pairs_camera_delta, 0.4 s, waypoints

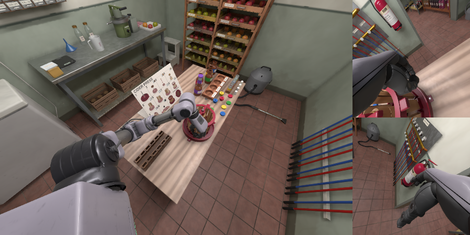R 427 471 14, 0 59 81, 91 -34 24, 96, tips 15 -12 123, 26 105 124, 5 106 125, -16 106 122, -40 102 103. L 113 96 688, -8 55 83, -81 -52 27, 16, tips 15 -33 124, 22 -64 125, 5 -62 125, -12 -42 56, -28 -39 52. Base. Head 65 54. Camera 789, 0 -59 -81

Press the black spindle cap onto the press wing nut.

R: position x=+0 y=+0 z=+0 thumb thumb_x=+0 thumb_y=+0 thumb_z=+0 | L: position x=+39 y=-95 z=-6 rotation rx=+0.1 ry=-0.3 rz=+0.2 grip=-15 thumb thumb_x=+5 thumb_y=-37 thumb_z=-18 index index_x=-1 index_y=+18 index_z=-7 middle middle_x=+0 middle_y=+20 middle_z=-10 ring ring_x=+0 ring_y=+0 ring_z=-1 little little_x=+0 little_y=+0 little_z=-1 | base forward=+0 left=+0 turn_left=+0.0
